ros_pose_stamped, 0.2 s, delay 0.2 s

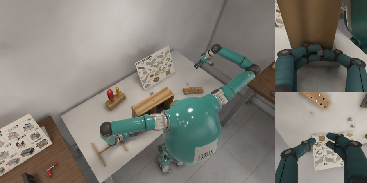R 418 -335 311, 27 23 -94, -32 94 13, 24, tips 0 -21 146, 12 21 147, -12 20 147. L 205 328 42, 20 -97 -14, -98 -21 0, 4, tips 0 12 129, 12 -9 130, -12 -9 130. Base. Camera -397 543 1403, 56 -22 -80, -38 -92 -2
right_pose: {position: {x: 0.4179, y: -0.3346, z: 0.3106}, orientation: {x: -0.150, y: 0.972, z: 0.093, w: 0.154}}
right_gripper: {position: 0.0240}
right_thumb: {thumb_x: 0.0000, thumb_y: -0.0210, thumb_z: 0.1458}
right_index: {index_x: 0.0115, index_y: 0.0206, index_z: 0.1469}
right_middle: {middle_x: -0.0115, middle_y: 0.0196, middle_z: 0.1467}
left_pose: {position: {x: 0.2051, y: 0.3278, z: 0.0423}, orientation: {x: 0.587, y: -0.474, z: 0.509, w: 0.415}}
left_gripper: {position: 0.0035}
left_thumb: {thumb_x: 0.0000, thumb_y: 0.0119, thumb_z: 0.1288}
left_index: {index_x: 0.0115, index_y: -0.0089, index_z: 0.1305}
left_middle: {middle_x: -0.0115, middle_y: -0.0085, middle_z: 0.1305}
base: {forward: 0.0000, left: 0.0000, turn_left: 0.000}

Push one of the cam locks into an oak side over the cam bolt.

right_gripper: {position: 0.0241}
right_index: {index_x: 0.0115, index_y: 0.0204, index_z: 0.1467}
right_middle: {middle_x: -0.0115, middle_y: 0.0200, middle_z: 0.1468}
left_pose: {position: {x: 0.2063, y: 0.3226, z: 0.0424}, orientation: {x: 0.587, y: -0.474, z: 0.509, w: 0.415}}
left_gripper: {position: 0.0000}
left_thumb: {thumb_x: 0.0000, thumb_y: 0.0095, thumb_z: 0.1278}
left_index: {index_x: 0.0115, index_y: -0.0073, index_z: 0.1296}
left_middle: {middle_x: -0.0115, middle_y: -0.0057, middle_z: 0.1292}
